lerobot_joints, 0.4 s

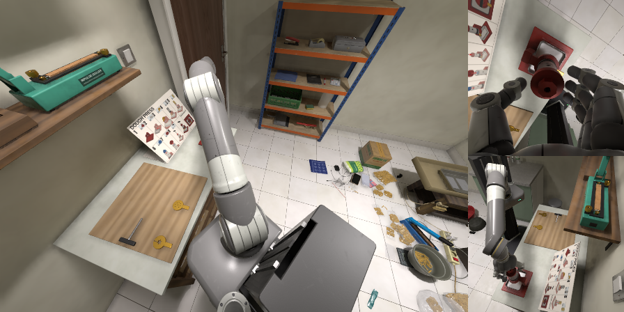R joints 22 48 -17 62 -11 84 65, 655 -361 1013, 0 0 -100, -61 -79 0, 76, tips 0 -50 176, 30 48 178, 0 49 178, -30 49 177. Torso joints 765. Base. Camera -7 104 1627, 44 -43 -79, -71 -71 0
{"j1.pos": 22.2, "j2.pos": 48.2, "j3.pos": -17.2, "j4.pos": 62.3, "j5.pos": -10.9, "j6.pos": 84.3, "j7.pos": 65.3, "grip.pos": 50, "thumb_x.pos": 0.0, "thumb_y.pos": -50.3, "thumb_z.pos": 175.6, "index_x.pos": 30.3, "index_y.pos": 48.2, "index_z.pos": 177.7, "middle_x.pos": 0.0, "middle_y.pos": 48.9, "middle_z.pos": 178.0, "ring_x.pos": -30.3, "ring_y.pos": 48.7, "ring_z.pos": 177.5, "t1.pos": 764.6, "forward.pos": 0.0, "left.pos": 0.0, "turn_left.pos": 0.0}

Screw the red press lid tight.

{"j1.pos": 25.9, "j2.pos": 47.6, "j3.pos": -10.2, "j4.pos": 62.1, "j5.pos": -16.4, "j6.pos": 84.4, "j7.pos": 34.2, "grip.pos": 50, "thumb_x.pos": 0.0, "thumb_y.pos": -51.3, "thumb_z.pos": 175.6, "index_x.pos": 30.3, "index_y.pos": 47.9, "index_z.pos": 177.6, "middle_x.pos": 0.0, "middle_y.pos": 48.7, "middle_z.pos": 178.1, "ring_x.pos": -30.3, "ring_y.pos": 48.5, "ring_z.pos": 178.3, "t1.pos": 764.6, "forward.pos": 0.1, "left.pos": 0.0, "turn_left.pos": 0.0}
